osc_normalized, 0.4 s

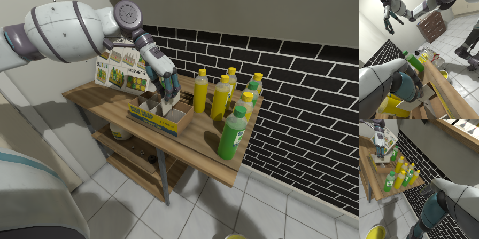R 576 -158 343, 0 0 -100, 77 64 0, 119, tips 21 -14 152, 30 130 154, 6 130 155. L 559 390 173, 9 -5 -99, -9 99 -6, 0, tips 22 -49 153, 30 -69 154, 6 -67 155. Base. Camera 244 55 451, 58 49 -65, 65 -76 0

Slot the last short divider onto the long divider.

[0.000, 0.000, 0.000, 0.000, 0.000, 0.000, -1.00, 0.000, 0.000, 0.000, 0.000, 0.000, 0.000, 0.000, 0.000, 0.000, 0.002, 0.001, -0.059, -0.002, -0.025, -0.021, 1.00, 0.000, 0.000, 0.000, 0.000, 0.000, 0.000, 0.000, 0.000, 0.000, 0.000, 0.000, 0.000]
